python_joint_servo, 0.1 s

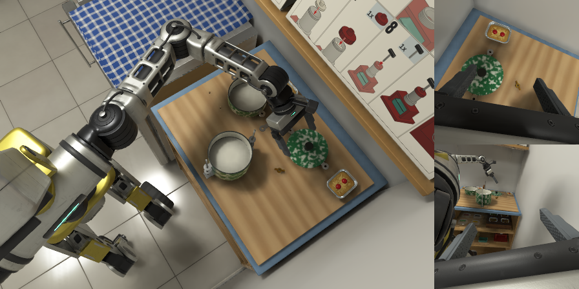R joints -28 33 83 139 -31 91 -54, 178 -271 313, 41 90 -14, 87 -33 37, 110. L joints 104 103 -98 101 -85 57 -11, 423 528 175, 63 -8 -77, -13 -99 0, 100. Torso joints 413. Base. Camera 430 139 1055, -20 25 -95, 80 61 0
right.servo_j([-0.480, 0.583, 1.455, 2.430, -0.534, 1.591, -0.941])
right.gripper.move(0.110)
left.servo_j([1.818, 1.793, -1.704, 1.761, -1.482, 1.003, -0.195])
left.gripper.move(0.100)
torso.move(0.413)
base.move(0.000, 0.000, 0.000)

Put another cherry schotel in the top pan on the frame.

right.servo_j([-0.480, 0.584, 1.454, 2.431, -0.533, 1.590, -0.941])
left.servo_j([1.818, 1.795, -1.704, 1.761, -1.482, 1.002, -0.196])
base.move(0.000, 0.000, -0.070)
